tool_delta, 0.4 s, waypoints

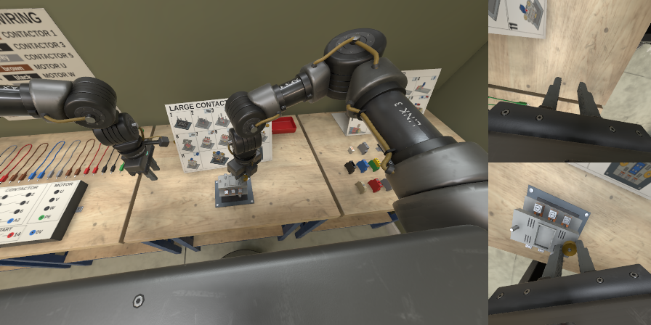R 2 529 305, 0 100 0, 74 0 67, 24. L -318 495 303, 0 100 0, 12 0 -99, 30. Base. Head -7 55. Camera 647, 0 82 57, 100 0 0

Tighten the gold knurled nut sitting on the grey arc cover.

R499500499500500503515 L501500500500500500500 B500500500 E500500
